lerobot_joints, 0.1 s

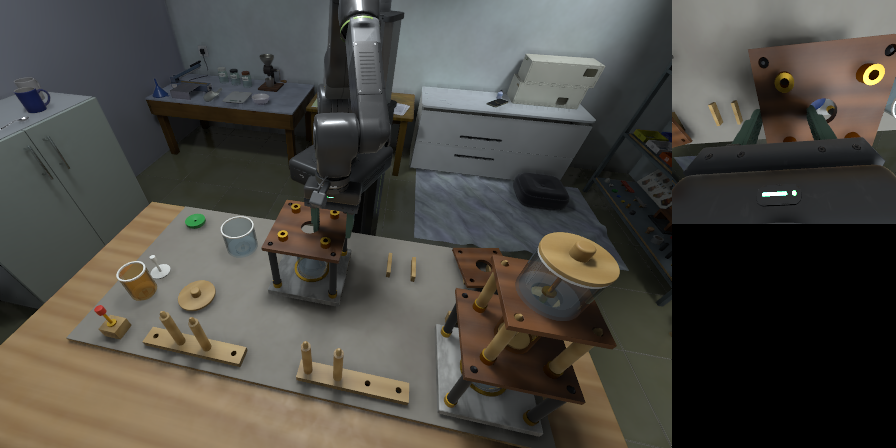R joints -42 33 99 0 47 19, 422 237 179, 1 1 -100, 38 -92 0, 63. Torso joints 473. Base. Camera 837 521 655, -62 -41 -67, -57 82 2
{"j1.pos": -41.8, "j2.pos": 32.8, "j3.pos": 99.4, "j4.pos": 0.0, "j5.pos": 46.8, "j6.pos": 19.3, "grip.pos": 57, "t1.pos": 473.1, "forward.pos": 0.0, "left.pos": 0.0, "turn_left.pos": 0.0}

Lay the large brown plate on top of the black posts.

{"j1.pos": -42.0, "j2.pos": 34.3, "j3.pos": 99.8, "j4.pos": -0.5, "j5.pos": 45.7, "j6.pos": 19.8, "grip.pos": 48, "t1.pos": 472.4, "forward.pos": -0.1, "left.pos": 0.1, "turn_left.pos": 0.0}
